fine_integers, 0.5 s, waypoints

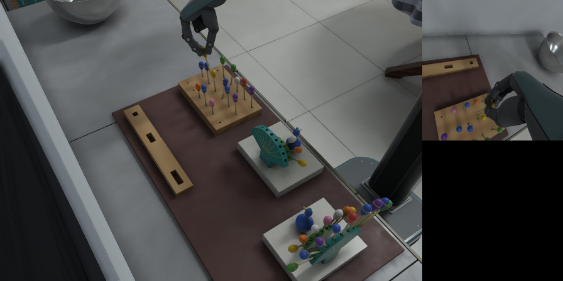R 564 -280 1049, -3 25 -97, 67 -71 -21, 2, tips 16 40 124, 23 55 125, 6 59 125, -10 42 56, -22 42 51. Base. Camera 905 301 1585, -32 -52 -79, -85 53 0
56440,-27965,104935,-26978,-10416,-965,176,1561,3993,12385,2344,5481,12455,575,5857,12507,-1015,4249,5598,-2188,4188,5083,0,0,0

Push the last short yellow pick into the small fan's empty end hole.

54052,-24180,105795,-25684,-6311,-1065,0,1506,5311,11884,2192,4926,12310,559,4886,12039,-1055,4205,5576,-2148,4187,5070,0,-7,2
